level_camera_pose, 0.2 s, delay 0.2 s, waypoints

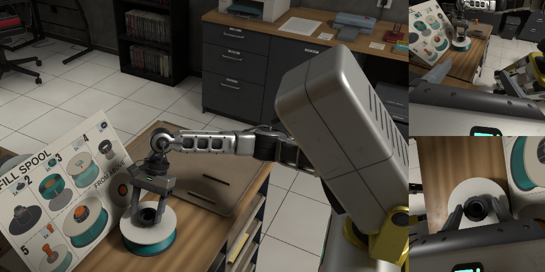R -144 792 744, -21 88 -43, -91 -1 42, 66. L -100 603 289, 18 44 88, 94 18 -28, 110. Base. Camera 1675, 1 58 82, 100 -2 0
R464698436479588457409499542066 L475651322518544588594518472110 B500500500

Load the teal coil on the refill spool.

R464698436509597477407499462066
